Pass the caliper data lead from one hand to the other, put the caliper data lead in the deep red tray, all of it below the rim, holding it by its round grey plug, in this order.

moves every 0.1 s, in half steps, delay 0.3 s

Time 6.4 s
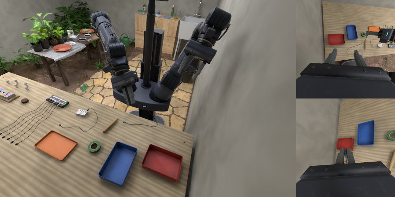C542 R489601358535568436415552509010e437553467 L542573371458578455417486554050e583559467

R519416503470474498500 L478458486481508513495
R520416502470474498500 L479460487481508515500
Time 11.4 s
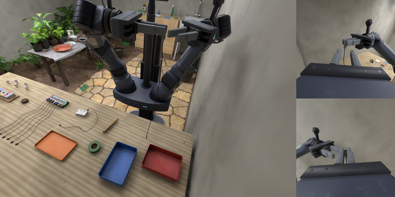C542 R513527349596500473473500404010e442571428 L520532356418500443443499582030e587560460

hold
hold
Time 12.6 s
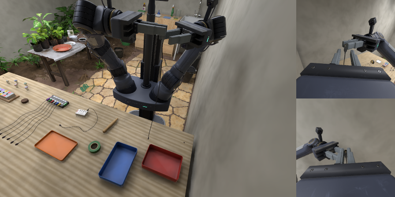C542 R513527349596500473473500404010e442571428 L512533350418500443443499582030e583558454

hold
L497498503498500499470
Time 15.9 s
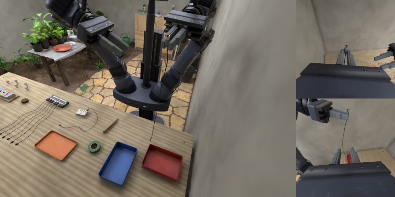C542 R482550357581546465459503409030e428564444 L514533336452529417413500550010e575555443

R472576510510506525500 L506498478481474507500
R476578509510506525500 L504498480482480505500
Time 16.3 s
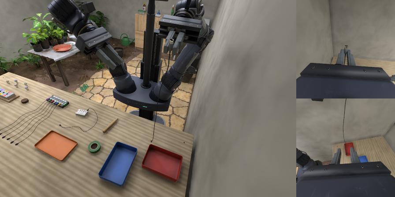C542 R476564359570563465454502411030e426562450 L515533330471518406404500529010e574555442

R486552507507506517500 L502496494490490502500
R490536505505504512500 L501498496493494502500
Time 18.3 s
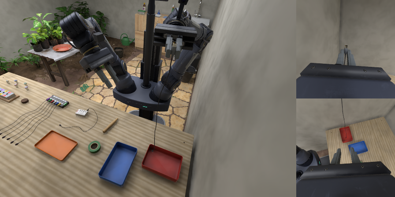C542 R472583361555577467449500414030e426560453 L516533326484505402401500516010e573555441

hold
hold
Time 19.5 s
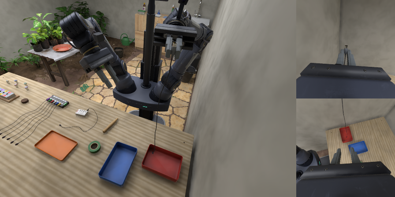C542 R472583361555577468449500414030e426560453 L516533326484505402401500516010e573555441

hold
hold
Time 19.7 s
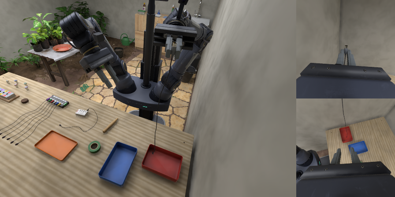C542 R472583361555577468449500414030e426560453 L516533326484505402401500516010e573555441

hold
hold
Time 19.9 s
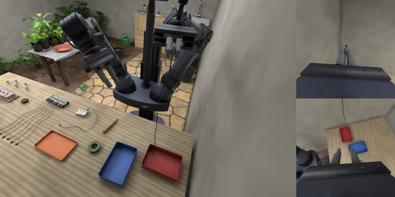C542 R472583361555577468449500414030e426560453 L516533326484505402401500516010e573555441

hold
hold
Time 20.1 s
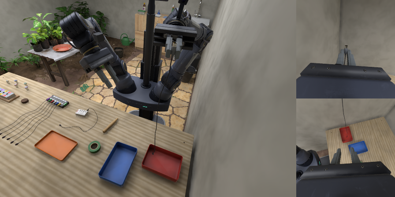C542 R472583361555577468449500414030e426560453 L516533326484505402401500516010e573555441

hold
L500506497500498500500
L502514491501496498500
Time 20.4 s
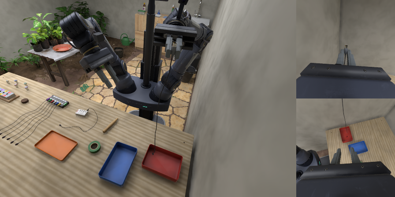C542 R472583361555577468449500414030e426560453 L516533326484505402401500516010e573555441

L503528484501492498500
L506540478504490498500
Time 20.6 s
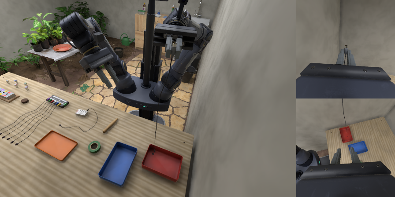C542 R472583361555577467449500414030e426560453 L516534326484506401401500516010e572555441

L507552474508488499500
L510556474511488499500
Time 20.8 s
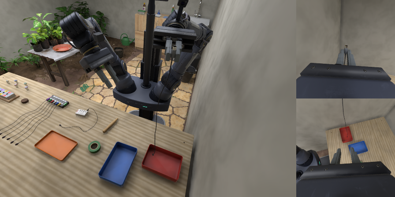C542 R472583361555577467449500414030e426560453 L516536324486506401401500514010e572555440

L514560475514488499500
L520560480520490499500
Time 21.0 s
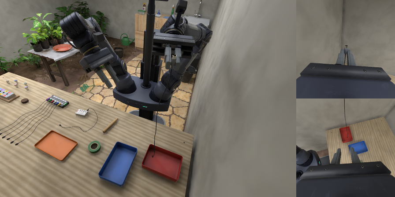C542 R472583360555577467449500414030e426560453 L517541321490509401400500510010e570555438

L523558489524494500500
L525554495525496498500
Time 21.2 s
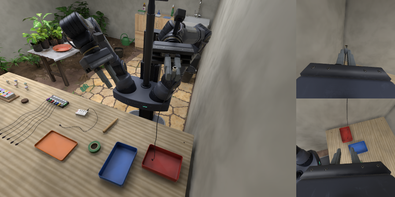C542 R472583360555577467449500414030e426560453 L518548318494514401400500506010e569555437

L527554500527498500500
L527556505527498500500
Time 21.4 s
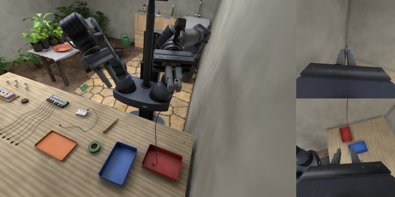C542 R472583360555577468449500414030e426560453 L520554316497522402400500503010e568555436

L526560510527498500500
L525564514527500500500
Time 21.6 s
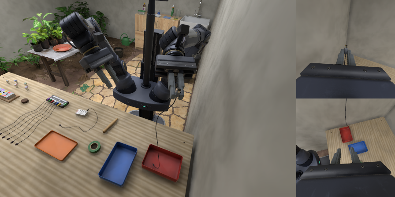C542 R472583361555577467449500414030e426560453 L523560316498531405400500502010e568555435

L522568514524498500500
L519572514521496500500
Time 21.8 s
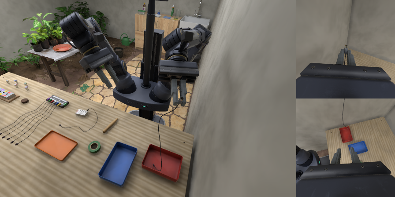C542 R472583361555577467449500414030e426560453 L526566317499540408400500501010e569555435

L514578515518494500500
L508576512516494500500
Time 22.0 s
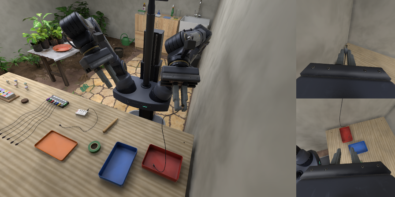C542 R472583361555577467449500414030e426560453 L528573318499548412400500501010e570555436

L501574508513492501500
L493574505511488499500
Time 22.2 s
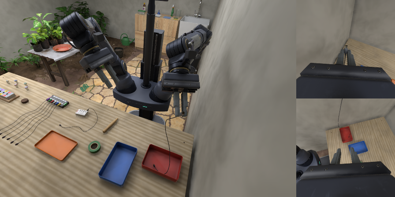C542 R472583360555577468449500414030e426560453 L530581319501554416400500499010e570555436

L486570498508486499500
L483564493507484501500
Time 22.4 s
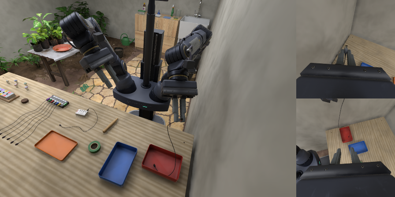C542 R472583361555577467449500414030e426560453 L530589320503557418400500497010e569555435

L481562486504484501500
L479560479503486500500
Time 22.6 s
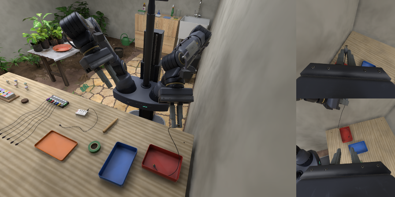C542 R472583360555577467449500414030e426560453 L529597320507560420400500491010e567555432

L481556470500490500500
L485552463500492500500
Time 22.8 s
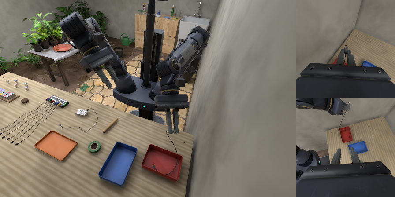C542 R472583360555577467449500414030e426560453 L527603318511562422401500486010e563556428

L491548455497494500500
L492542451
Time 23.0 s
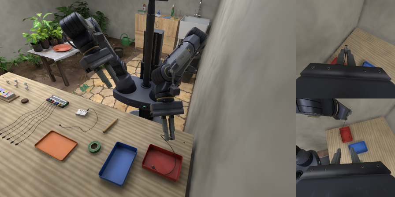C542 R472583360555577467449500414030e426560453 L525609315515562423402500482010e559557424

L492542448496500499500
L494542447
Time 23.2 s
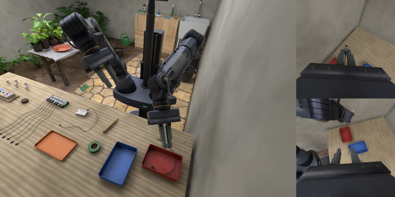C542 R472583360555577467449500414030e426560453 L523615310517562423402500479010e555558419

L494544447496502499500
L491544447494502500500
